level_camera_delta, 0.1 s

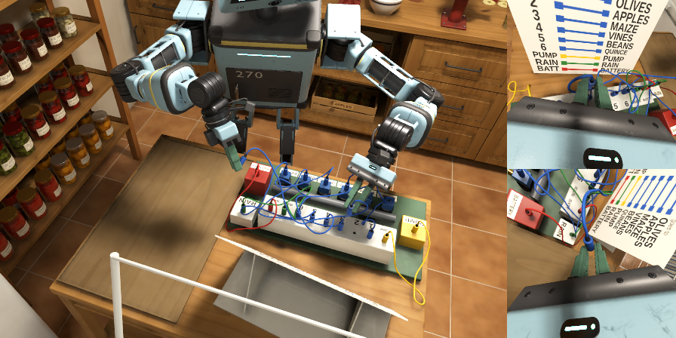R -39 771 730, 32 88 -35, 36 -46 -81, 13. L 254 817 634, -50 62 -61, -78 -1 63, 13. Base. Camera 1023, 1 73 68, 100 -1 0

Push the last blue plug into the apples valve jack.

R506490514509513491487 L518524491500500500487 B500500500
